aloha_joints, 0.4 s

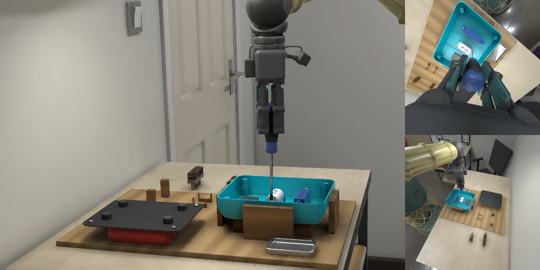R joints 135 20 67 108 -51 -75 60, 598 72 1087, 0 1 -100, -23 97 1, 31. Torso joints 528. Base. Camera 394 1362 1339, 25 -95 -20, -97 -25 -4
[2.351, 0.356, 1.168, 1.879, -0.887, -1.311, 1.046, 0.27, 0.528, 0.000, 0.000, 0.000]

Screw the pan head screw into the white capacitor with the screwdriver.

[2.506, 0.269, 0.976, 1.876, -0.725, -1.176, 1.870, 0.00, 0.527, 0.000, 0.000, 0.000]
